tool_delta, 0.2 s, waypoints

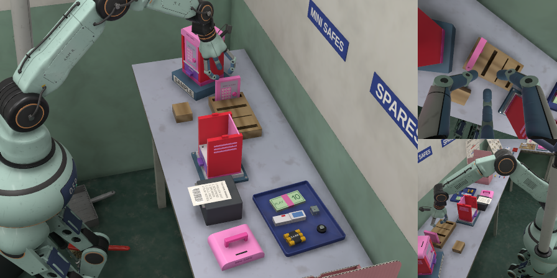R 48 1069 1593, 31 95 8, 28 -1 -96, 39, tips 0 -28 146, 24 14 146, -24 14 146. Base. Camera 2057, 0 65 76, 100 0 0

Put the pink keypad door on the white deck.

R512466526500502502500i500500500m500500500
